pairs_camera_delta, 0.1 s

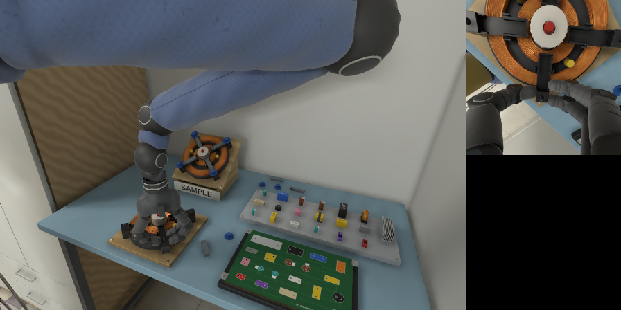R -189 241 742, 1 90 44, 92 -19 35, 17, tips 0 -22 159, 15 17 159, -15 18 160. Base. Camera 583, 1 -90 -44

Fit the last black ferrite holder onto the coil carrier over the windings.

position x=+0 y=+0 z=+0 grip=-15 thumb thumb_x=+0 thumb_y=+2 thumb_z=-1 index index_x=+0 index_y=-2 index_z=-1 middle middle_x=+0 middle_y=-3 middle_z=-2 | base forward=+0 left=+0 turn_left=+0.0
